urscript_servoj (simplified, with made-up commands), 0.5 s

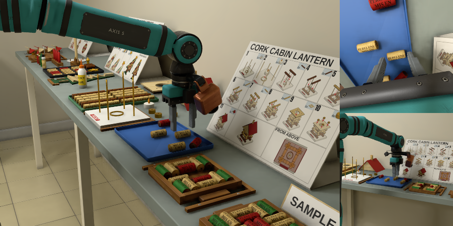R joints 13 0 105 0 74 80, 640 -130 43, 0 0 -100, 100 -5 0, 50. Camera 49 -1037 431, 49 81 -31, 86 -52 0
servoj([0.2226, 0.0085, 1.8376, 0.0028, 1.2901, 1.4007])
rq_move(138)

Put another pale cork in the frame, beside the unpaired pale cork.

servoj([0.2229, 0.0119, 1.8547, 0.0029, 1.2688, 1.4004])
